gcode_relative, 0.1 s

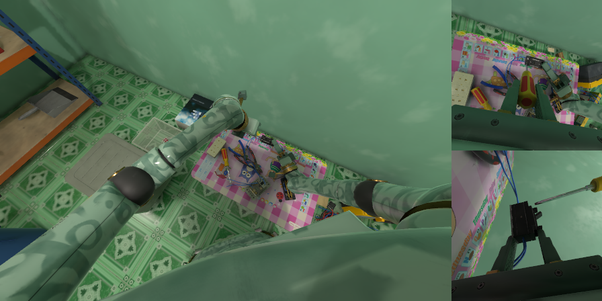R 541 -341 354, 100 7 1, -4 44 90, 38. L 563 -199 503, 10 -50 -86, -73 -63 28, 25. Camera 298 -17 1013, 38 -11 -92, -29 -96 0

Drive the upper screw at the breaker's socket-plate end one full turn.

T1 G91 G1 X0.0 Y0.0 Z0.0 A0.0 B0.0 C0.0 S28.4
T2 G91 G1 X0.1 Y0.1 Z-0.9 A0.0 B0.0 C0.0 S15.4
